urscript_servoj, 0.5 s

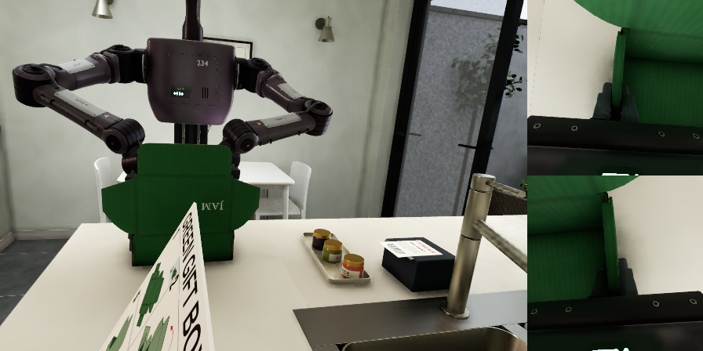R joints 71 37 -102 99 -50 -40 137, 516 -119 22, 45 2 -89, 6 -100 1, 9. L joints 60 35 -87 100 -62 -51 145, 504 100 39, 47 3 -88, 6 -100 0, 9. Torso joints 886. Base. Camera 1302 8 388, -95 21 -22, 20 98 7
servoj([1.2420, 0.6536, -1.7855, 1.7268, -0.8679, -0.6950, 2.3894]) # right
rq_move(233) # right
servoj([1.0532, 0.6064, -1.5123, 1.7535, -1.0889, -0.8938, 2.5284]) # left
rq_move(234) # left
set_torso([0.886])
set_base([0.000, 0.000, 0.0000])

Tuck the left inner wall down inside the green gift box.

servoj([1.2394, 0.6533, -1.7941, 1.7254, -0.8329, -0.7042, 2.3696]) # right
rq_move(237) # right
servoj([1.0137, 0.5873, -1.5674, 1.6692, -0.9354, -0.8905, 2.4162]) # left
rq_move(237) # left
set_torso([0.885])
set_base([0.000, 0.000, -0.0007])
